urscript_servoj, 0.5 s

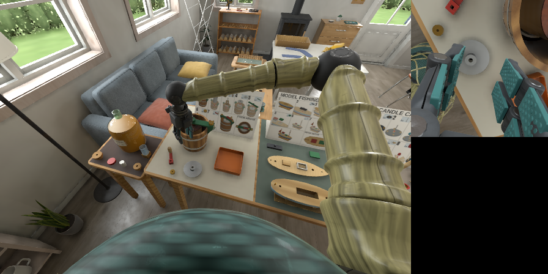R joints 102 19 76 110 97 76 51, 611 112 993, 0 0 -100, 61 -79 0, 45. Torso joints 694. Base. Head 1 49. Camera 128 1 1539, 66 1 -75, 2 -100 0
servoj([1.7727, 0.3273, 1.3178, 1.9194, 1.6878, 1.3301, 0.8966])
rq_move(152)
set_torso([0.694])
set_base([0.000, 0.000, 0.0000])
set_head([0.0187, 0.8540])

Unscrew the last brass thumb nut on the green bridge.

servoj([1.8339, 0.4200, 1.2621, 1.8650, 1.7458, 1.3121, 1.8425])
set_base([0.000, 0.000, 0.0001])
